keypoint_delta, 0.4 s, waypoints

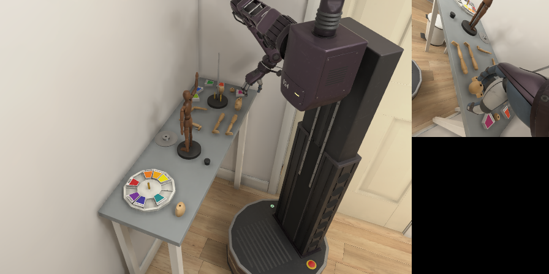R 220 930 1282, 3 100 6, -95 4 -30, 52, tips 13 7 104, 20 72 105, 5 72 105, -8 34 55, -18 33 50. Base. Camera 1042, 0 69 72, 100 0 0

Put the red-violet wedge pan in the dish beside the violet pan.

R462563611498501498501495558t500500500i500500500m500500500r500500500l499500499
